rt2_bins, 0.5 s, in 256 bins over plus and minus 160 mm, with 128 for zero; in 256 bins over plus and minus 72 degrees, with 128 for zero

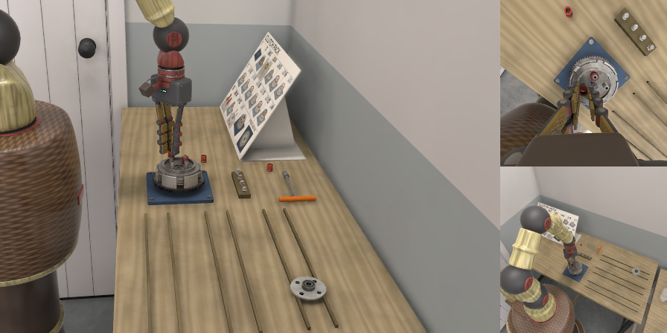R 413 80 932, 0 -1 -100, 77 -63 1, 15. Base. Camera 469 -1273 1544, 10 89 -44, 100 -8 6

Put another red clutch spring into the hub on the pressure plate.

0 128 128 124 128 128 128 236 128 128 128
